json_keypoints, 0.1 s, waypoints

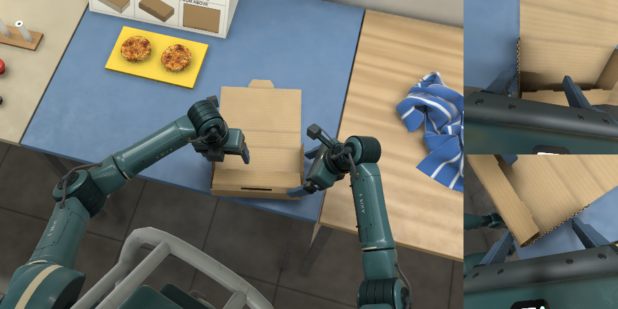R 536 -113 51, -4 52 -86, 98 -16 -15, 108. L 530 72 53, 5 -19 -98, 11 -98 19, 84. Base. Camera 67 -105 1184, 38 14 -91, 28 -96 -3
{"right": {"points": [541.3, -174.5, 153.3, 473.7, -102.0, 60.0, 598.9, -123.0, 41.3]}, "left": {"points": [523.9, 93.9, 170.5, 535.3, 20.8, 62.6, 523.8, 122.4, 42.8]}, "base": [0.0, 0.0, 0.000]}

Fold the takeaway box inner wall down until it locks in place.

{"right": {"points": [539.9, -173.7, 149.1, 473.8, -101.6, 54.6, 598.9, -122.9, 37.5]}, "left": {"points": [494.7, 107.9, 172.9, 507.8, 21.6, 75.5, 496.2, 119.6, 42.7]}, "base": [0.1, 0.2, 0.001]}
